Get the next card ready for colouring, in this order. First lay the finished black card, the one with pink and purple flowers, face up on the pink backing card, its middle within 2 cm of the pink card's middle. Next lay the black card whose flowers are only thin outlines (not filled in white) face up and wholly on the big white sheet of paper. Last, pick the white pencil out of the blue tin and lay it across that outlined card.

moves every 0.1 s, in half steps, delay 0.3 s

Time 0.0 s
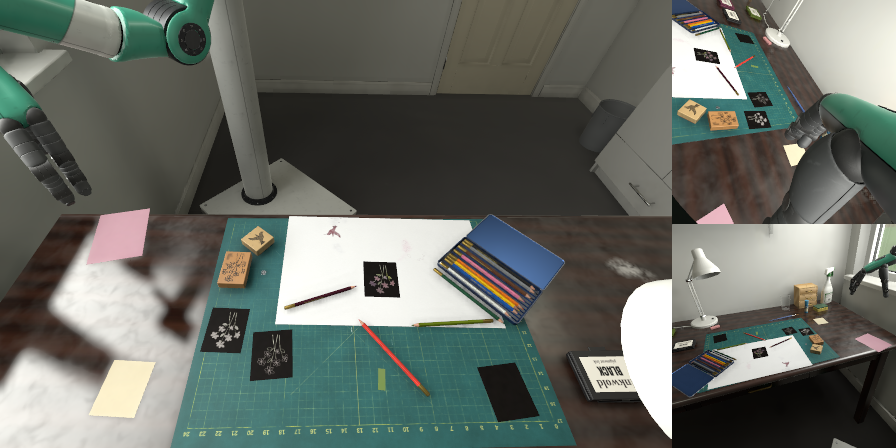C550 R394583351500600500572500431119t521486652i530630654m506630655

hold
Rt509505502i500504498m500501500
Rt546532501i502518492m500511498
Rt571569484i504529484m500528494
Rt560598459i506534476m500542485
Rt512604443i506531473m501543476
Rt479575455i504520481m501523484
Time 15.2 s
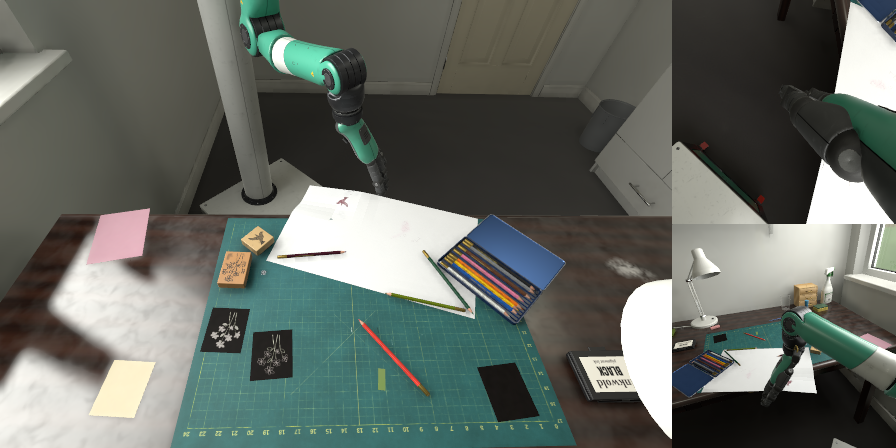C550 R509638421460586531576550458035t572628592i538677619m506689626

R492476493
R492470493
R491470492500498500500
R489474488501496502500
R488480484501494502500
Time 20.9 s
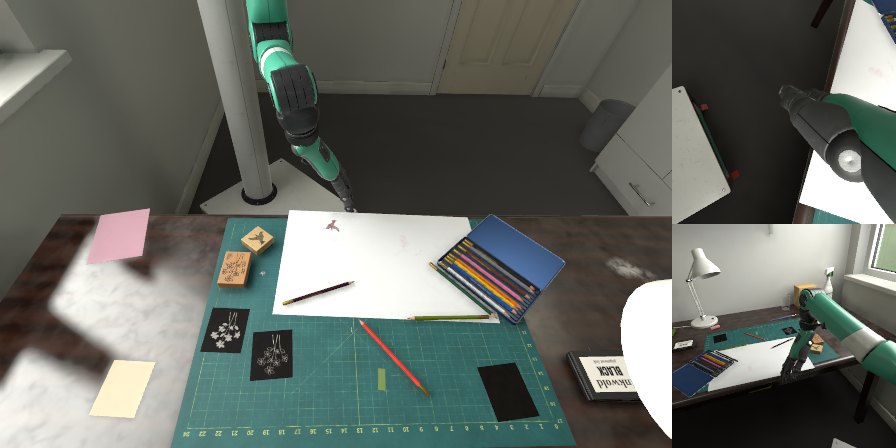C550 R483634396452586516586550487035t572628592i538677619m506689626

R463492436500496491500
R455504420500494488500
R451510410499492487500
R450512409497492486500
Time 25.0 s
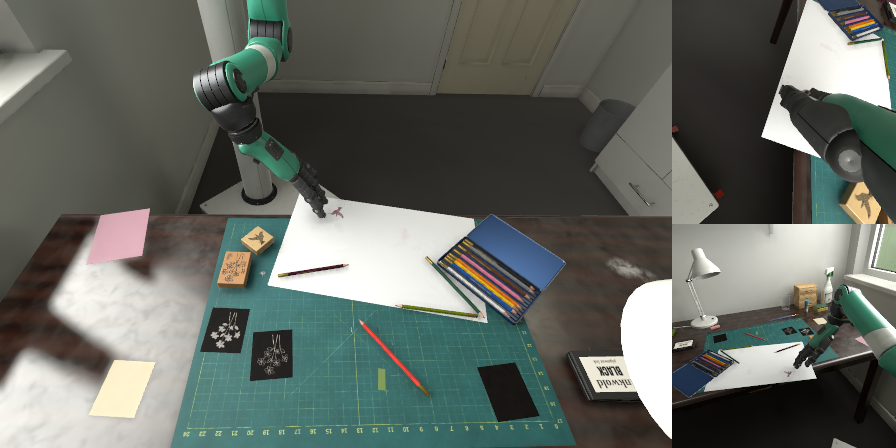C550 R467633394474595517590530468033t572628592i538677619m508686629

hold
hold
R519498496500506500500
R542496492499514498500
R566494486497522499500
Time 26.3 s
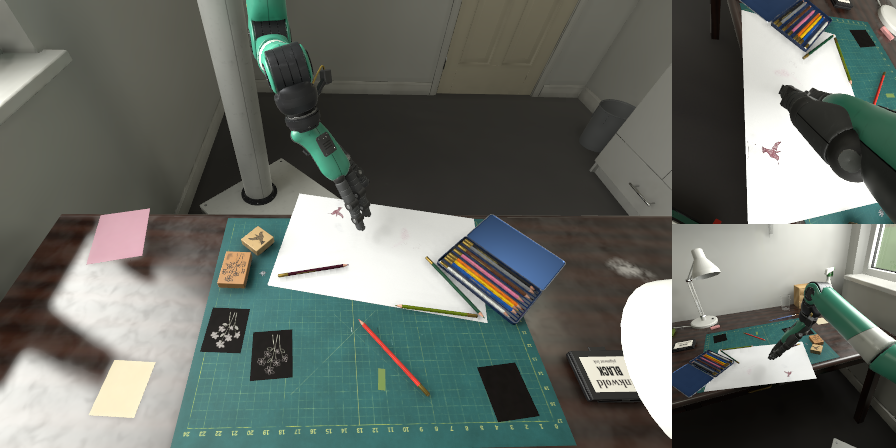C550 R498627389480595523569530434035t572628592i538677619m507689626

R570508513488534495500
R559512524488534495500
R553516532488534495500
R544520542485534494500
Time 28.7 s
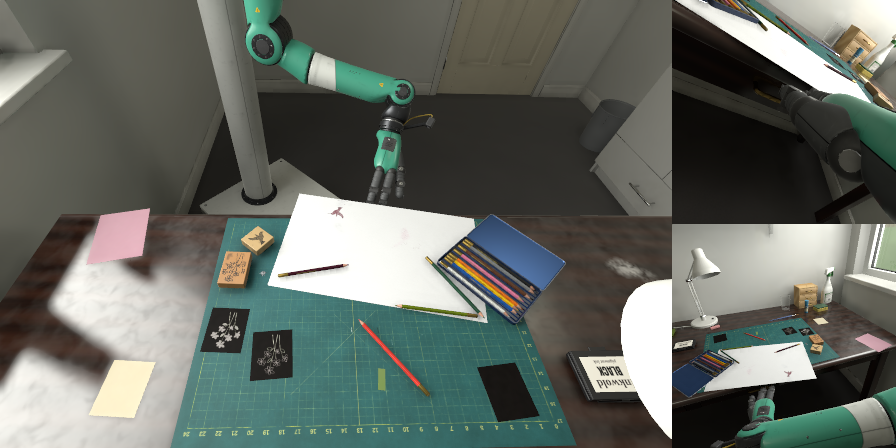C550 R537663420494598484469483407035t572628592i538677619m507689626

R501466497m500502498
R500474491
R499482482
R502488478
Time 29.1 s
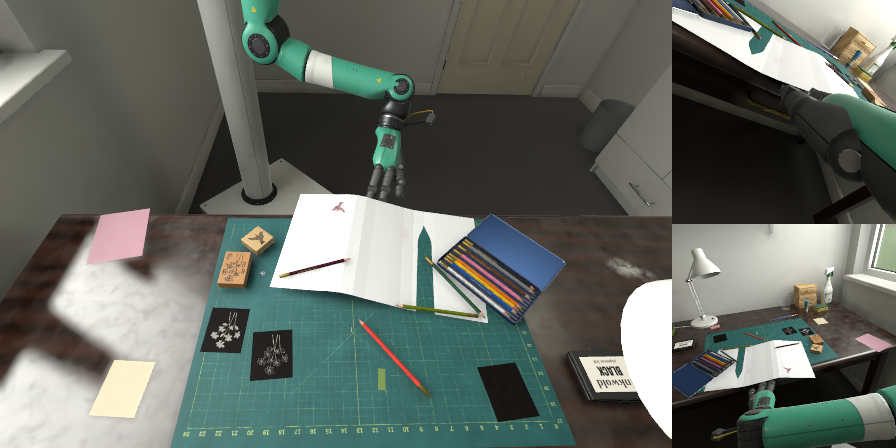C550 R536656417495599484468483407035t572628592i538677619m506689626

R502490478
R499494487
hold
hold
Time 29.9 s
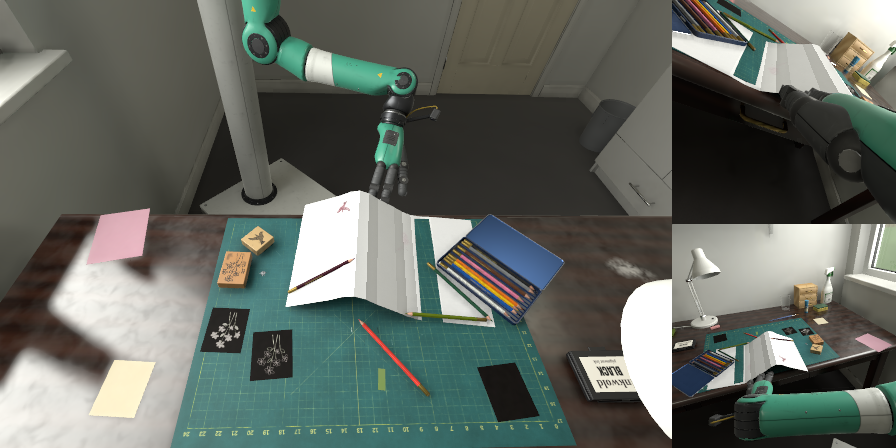C550 R536651412494599484468483407035t572628592i537677620m506690626

R485500478502498508500
R487500477502498508500
R487500477502496508500
R489500476503496510500
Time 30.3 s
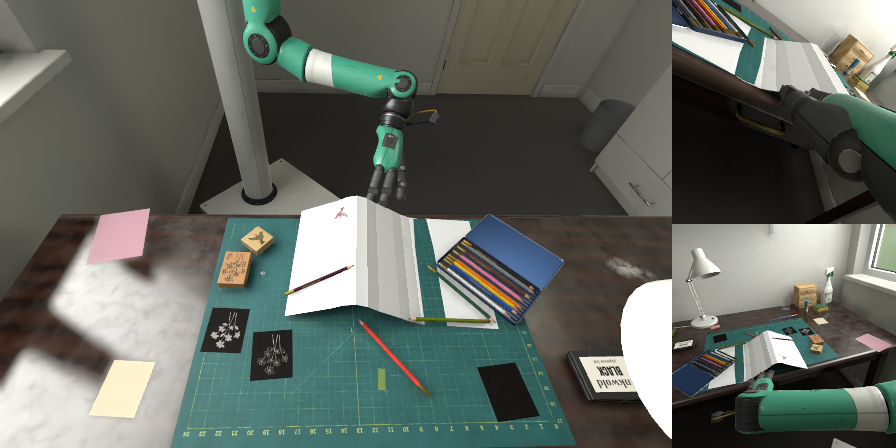C550 R534652409490598485470483406035t572628592i537677620m506690626

R489498476501498511500
R487498477500498509500
R488498479501496506500
R495500487500498504500
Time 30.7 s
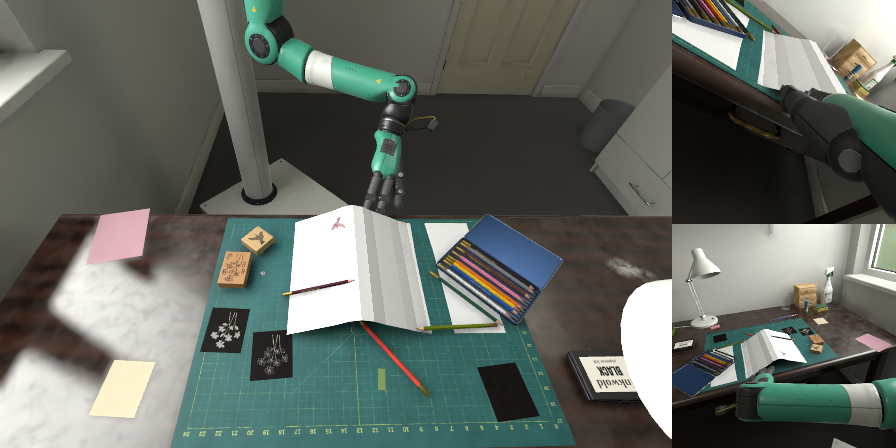C550 R531652404484598488474484405035t572628592i537677620m506690626

R500500496
hold
hold
hold
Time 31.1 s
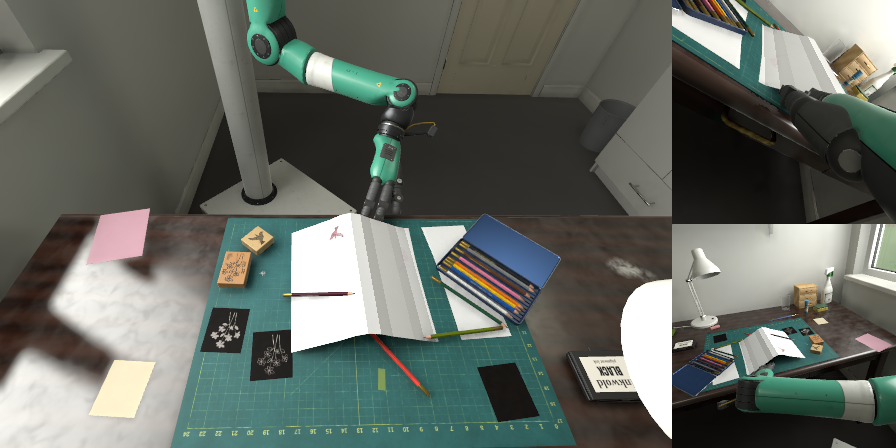C550 R528652400479597488476483404035t572628592i537677620m506690626

R500498491500498500500
R499500482
R501500477500498500500
R501500477500498500500
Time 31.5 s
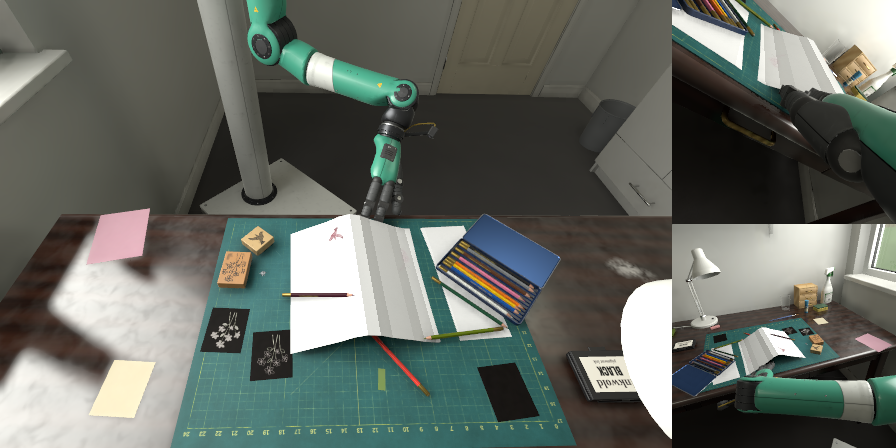C550 R528652400479597488476483404035t572628592i537677620m506690626

R499498478
R499498478500496500500
R499500478
R500500479
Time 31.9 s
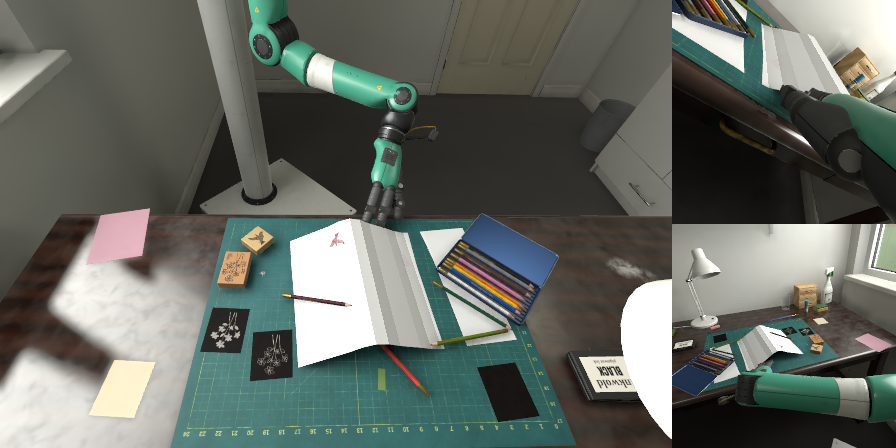C550 R529652395479597488477483404035t572628592i537677620m506690626

R500500488
R501500497497498499500
hold
R500498500
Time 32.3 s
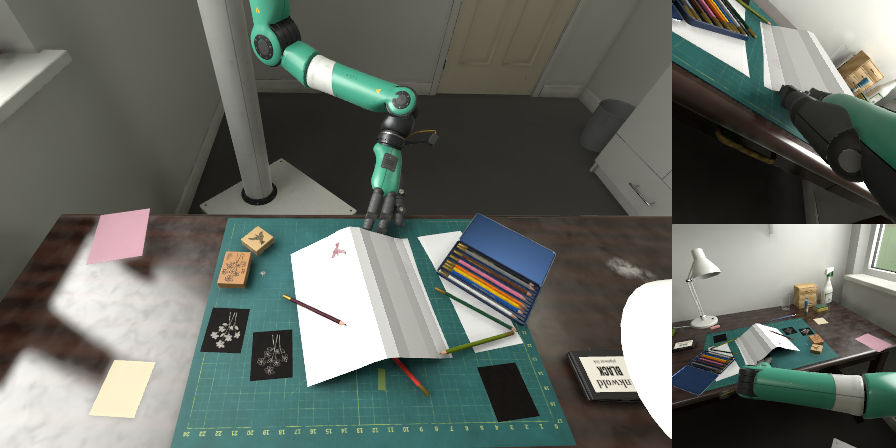C550 R528652390479597488479484404035t572628592i537677620m506690626

hold
hold
hold
R500494496507502505500
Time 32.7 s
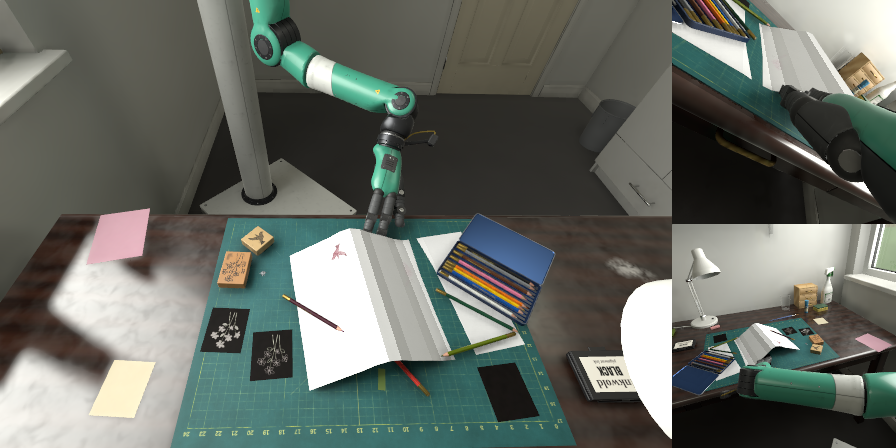C550 R528652390479597487480483404035t572628592i537677620m506690626

R500490491514502508500
R500490491514502508500
R499494494511502507500
R501502497
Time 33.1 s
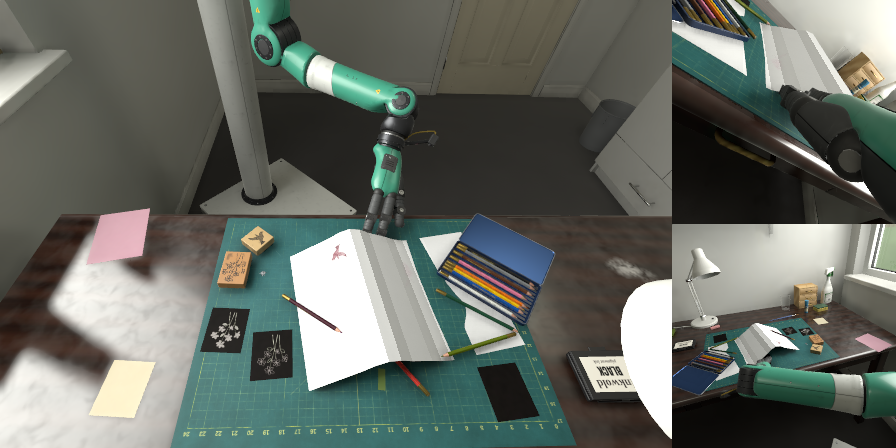C550 R528651390478597489480484403035t572628592i537677620m506690626

R500510500
R500508509500502500500
R501504518
R499502523503502501500
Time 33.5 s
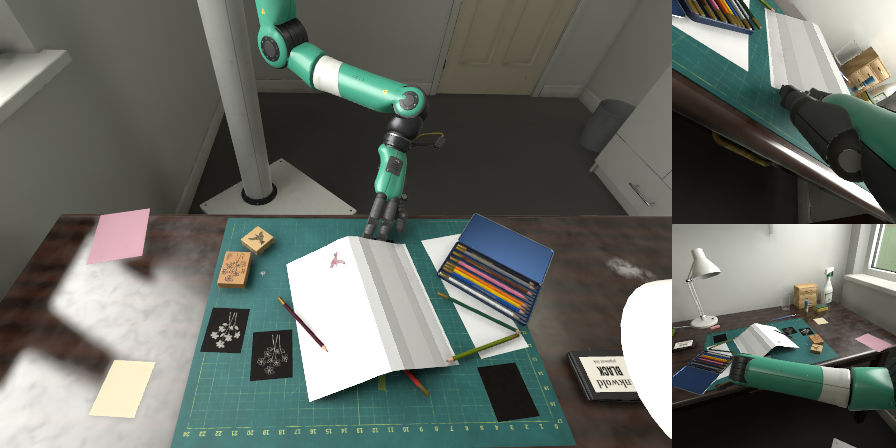C550 R528650389473596497479491403035t572628592i537677619m506690626

R501502522503502501500
R501502522i500498503
R502502524502504499500
R502502524i501497504m500501499
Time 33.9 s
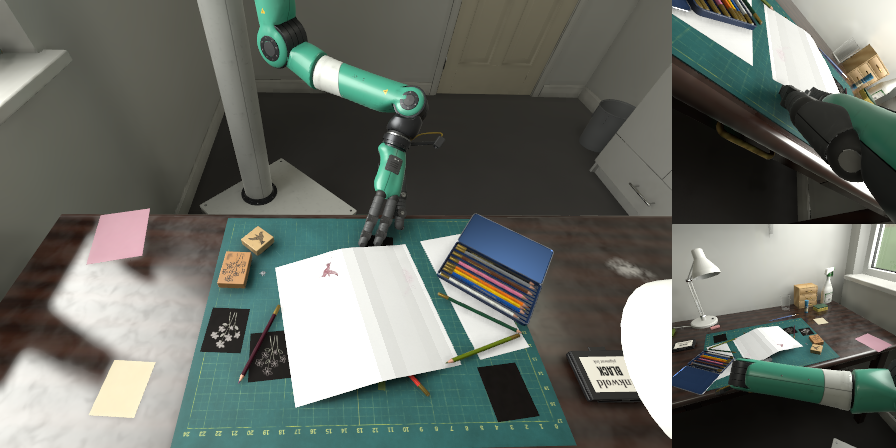C550 R528651392473596497478491403036t572628592i537678618m506690626

R500502521503502501500m500499500
R501502513
hold
R500502500
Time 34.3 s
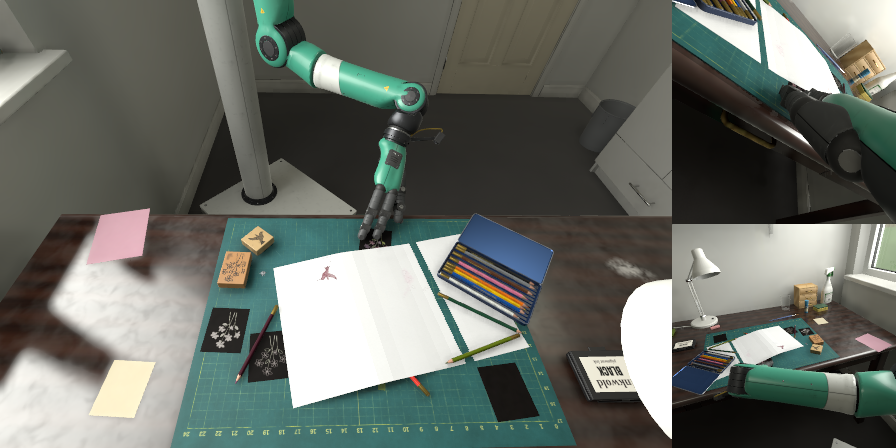C550 R529651397473596497476491403036t572628592i537679618m506691625

hold
hold
R498492497i500496504
R497484490
R498490480i500497503
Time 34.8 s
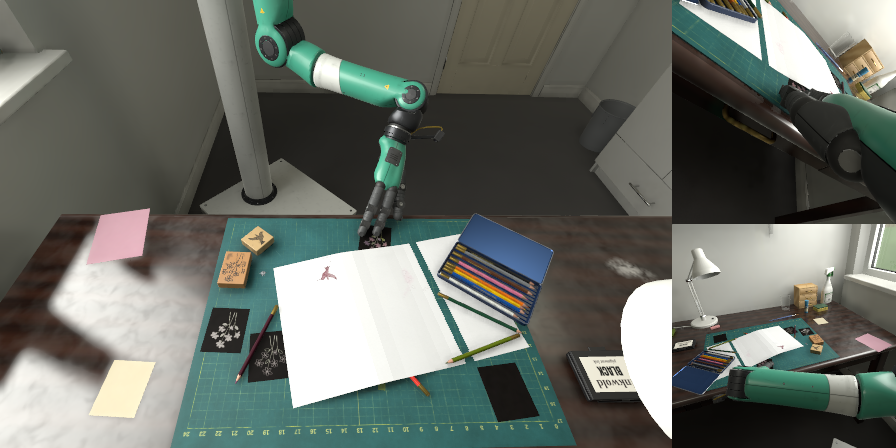C550 R529651399473596498475491404036t572628592i538679618m506689626

R500498475i500501499
R499508482i500502498
R500514496i500502498
R501510513i500501499
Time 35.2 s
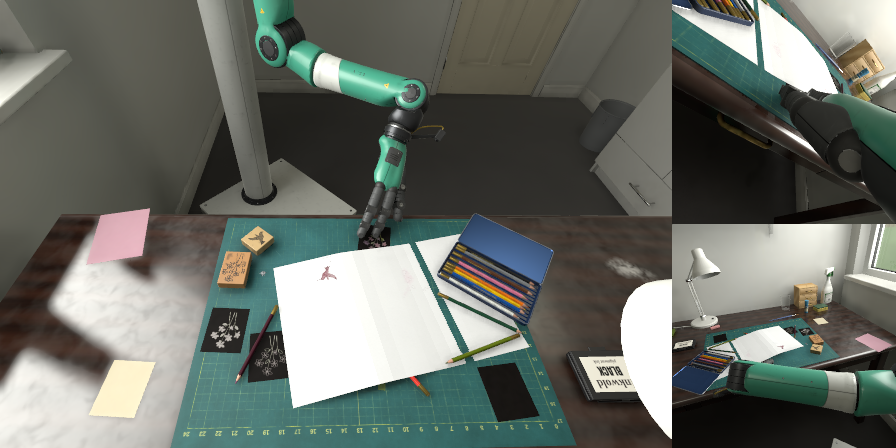C550 R528649396473596499475492403034t572628592i538675622m506689626

R499506526
R497502531
R498502533
R500502532i501498503
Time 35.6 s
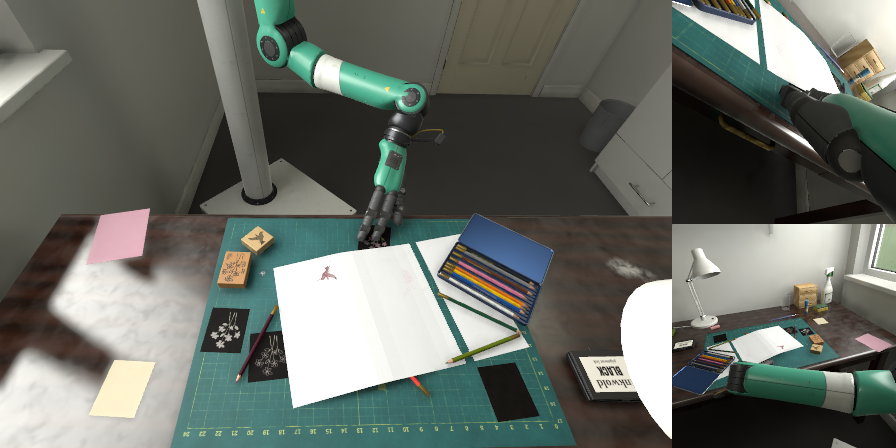C550 R528651396473596498475491403036t572628592i537679618m506689625

R499502531i501497503
R499502531
R500500528502502499500i500498503
R503492514502506496500i500497504
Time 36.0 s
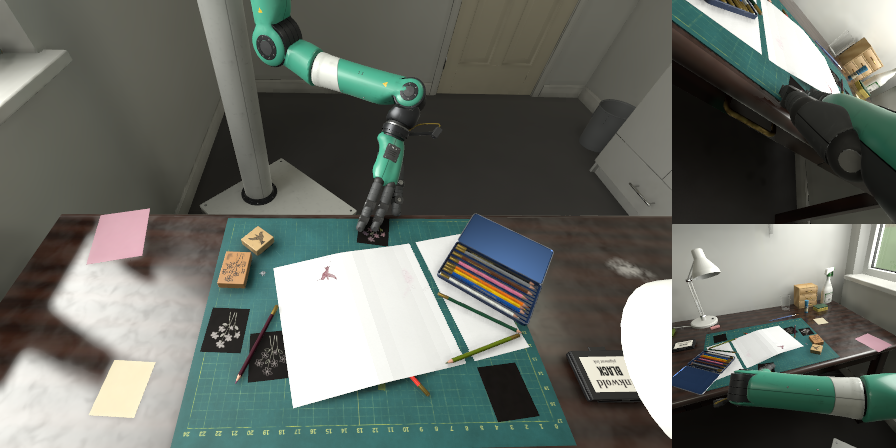C550 R528651403473596498476491403036t572628592i538679617m506689625

R509482500505510493500
R517472490505514488500i500497503
R521466488503516485500i500501499
R523462487502516483500i500502498
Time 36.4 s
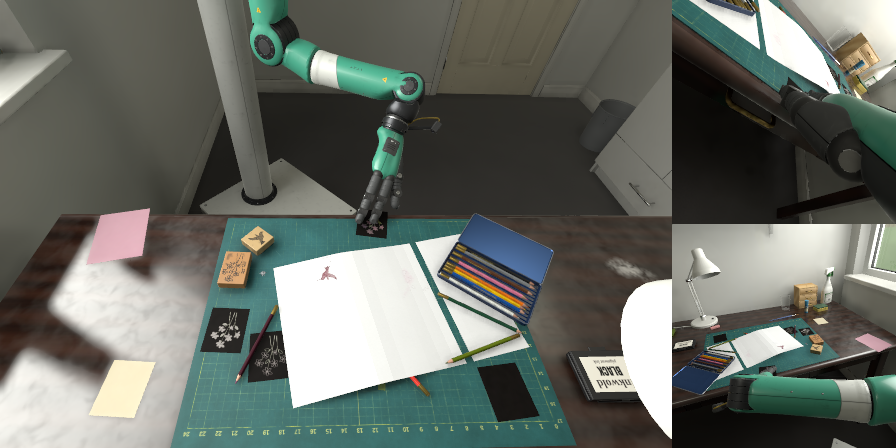C550 R529650407475597499472492404035t572628592i538677621m506689625

R521464488503516485500i500502498
R517472490500514488500
R512482493501508493500
R507490496500504496500
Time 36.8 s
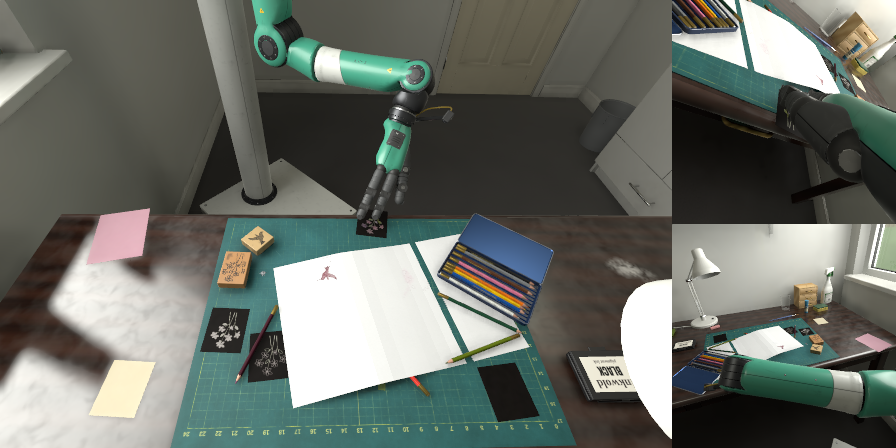C550 R534643405487599503460498408035t572628592i538677620m506689625

Ri500500499
hold
hold
Rt504498501i498498502m500499502
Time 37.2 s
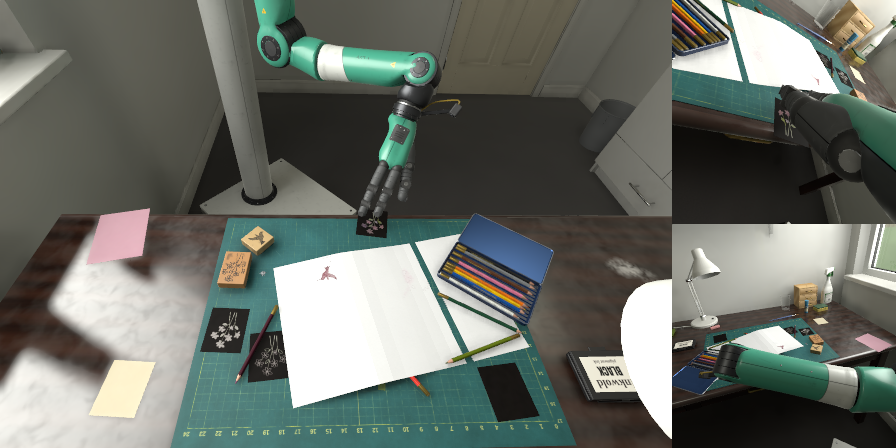C550 R536639403493600504455500411035t572628592i538677620m506689625

Rt523478514i494488513m499478518
Rt526443536i489474523m499413527
Rt500410554i488466526m501376487
Rt447393548i490468519m503400450
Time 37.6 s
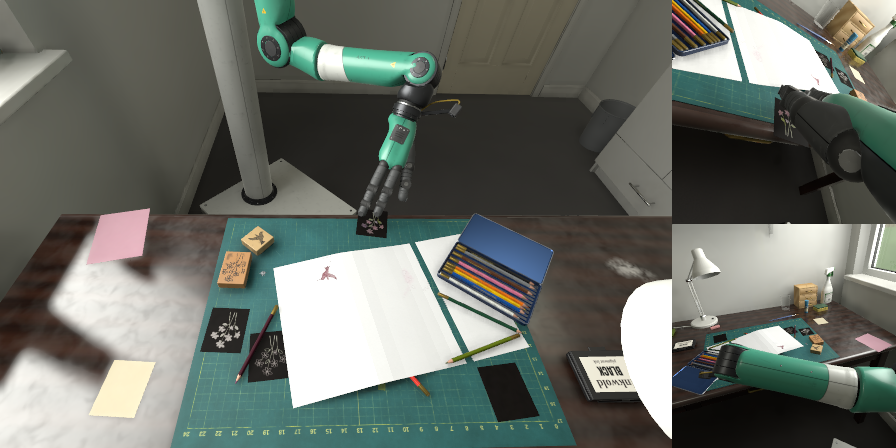C550 R536639403492600504455500411035t575626592i537676621m506688627

Rt431416525i495477511m502457448
Rt445450504m501491476
Rt478477496m501497491
Rt489491497m500500494
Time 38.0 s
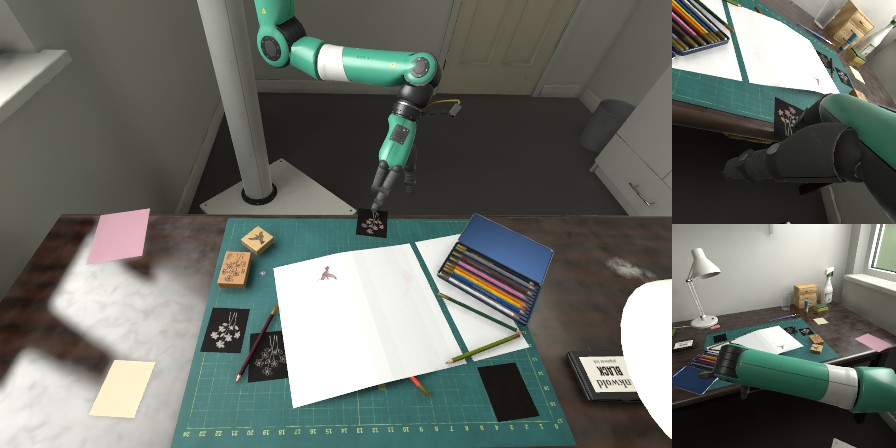C550 R536639404492600504455500411057t563520654i522637650m507557610

hold
hold
hold
hold
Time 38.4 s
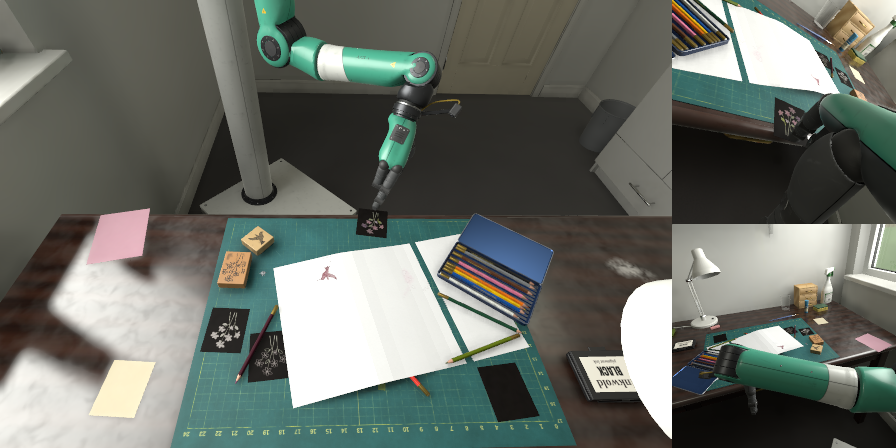C550 R536639403492600504455500411085t524486652i522629653m508554594

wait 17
R499496494500494500500t500510502i500489502
R498494485500484500500t500516502i500483502
R498490476499476498500t500516501i500484501
R498486469498470497500t500512500i500487500
R498486464500466496500t500511500i500488495
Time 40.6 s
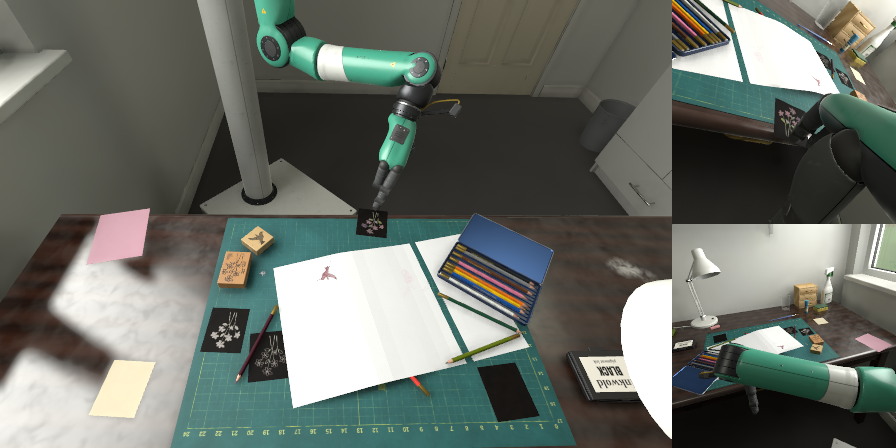C550 R536639403492600504457500410082t522488652i522626653m508555593

R495486464499464494500t500510496
R496486465497464495500t500505499i500495494
R496486465498464497500t500503497
R496486465500464496500t500502496
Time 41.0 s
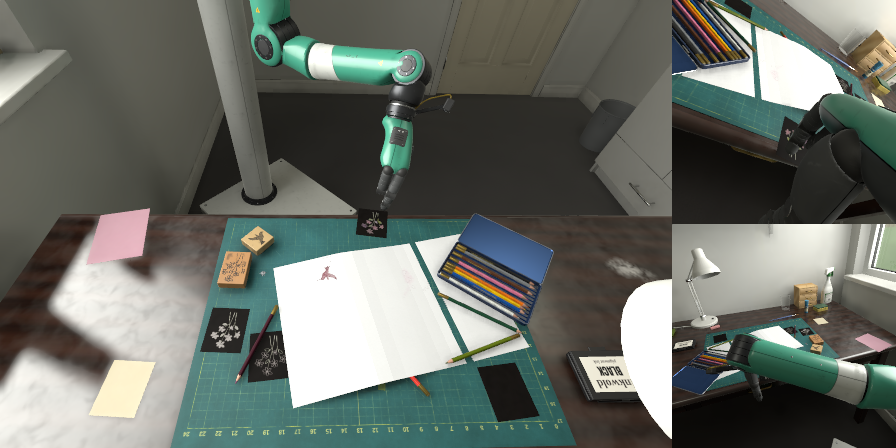C550 R536636395494600502481501402049t522509653i522602652m508555593

R495488471500464496500t500503496
R495492475500464496500t500502500i500498499
R494494478500464496500t500501498i500500499
R494494481498464497500i500501500
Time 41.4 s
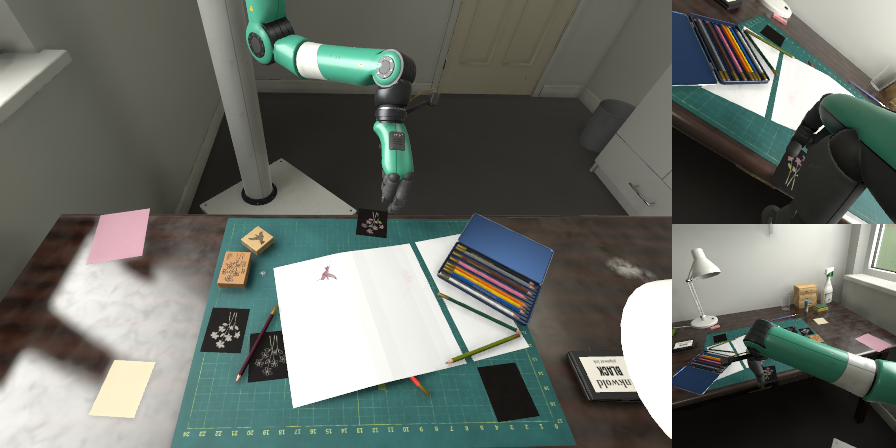C550 R535633388496600501506501400042t522514650i522599647m508555593

R493494483499464498500
R493498488501464497500
R492500491501464497500
R492500493499464498500
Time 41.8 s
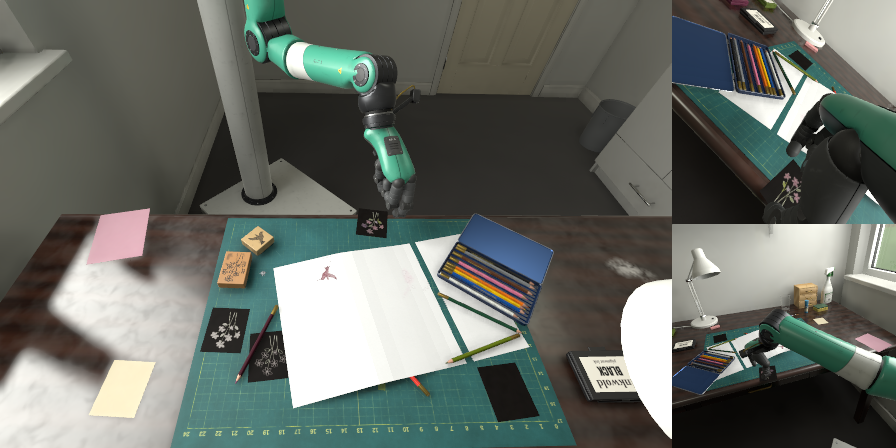C550 R534632383498600500534500406040t522517647i522599647m508555593

R491500496500464500500
R491504500502464499500
R490504503502464499500
R489504504500464500500
